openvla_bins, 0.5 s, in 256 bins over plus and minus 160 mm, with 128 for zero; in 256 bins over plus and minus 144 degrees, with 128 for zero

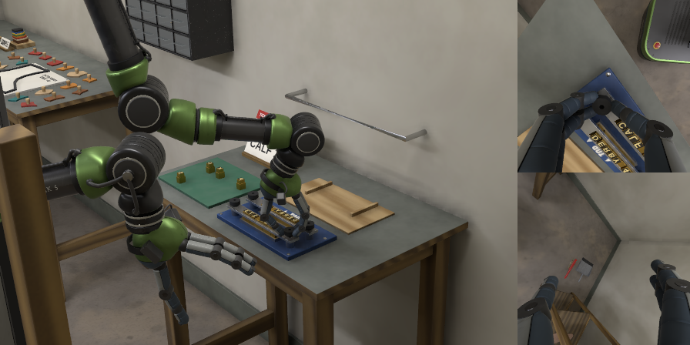R -71 182 1213, 70 68 22, 71 -61 -37, 126, tips 0 -75 146, 12 74 147, -12 74 147. L 67 127 1765, 16 90 40, -98 11 16, 16, tips 0 17 144, 12 -16 146, -12 -16 146. Base. Camera 888, -4 -91 -41

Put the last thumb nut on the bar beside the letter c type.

129 128 128 128 128 128 255 128 128 128 128 128 128 128 128 128 129 128 128 133 177 154 2 128 125 127 128 130 127 128 129 127 128 128 128
